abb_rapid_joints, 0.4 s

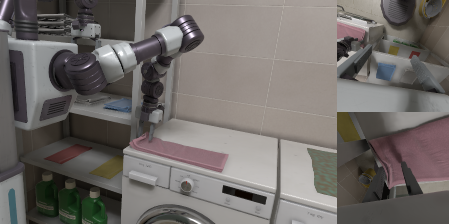R joints -56 142 34 125 -44 5 -15, 418 -241 28, 0 9 -100, 0 -100 -9, 41. L joints 155 10 -100 114 -57 58 -154, 309 -11 349, 0 0 -100, 0 100 0, 104. Torso joints 685. Camera -540 -722 445, 90 36 -26, 39 -92 8
T_ROB_R: MoveAbsJ [-56.3,141.7,34.0,124.8,-43.8,5.4,-14.7], vmax, fine, tool0;
T_ROB_R: g_MoveTo 40.8;
T_ROB_L: MoveAbsJ [155.0,9.7,-99.8,113.6,-57.2,58.1,-153.5], vmax, fine, tool0;
T_ROB_L: g_MoveTo 104.0;
Set_torso [684.9];

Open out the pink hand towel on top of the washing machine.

T_ROB_R: MoveAbsJ [-55.7,141.5,33.9,125.0,-44.1,5.8,-14.7], vmax, fine, tool0;
T_ROB_R: g_MoveTo 44.7;
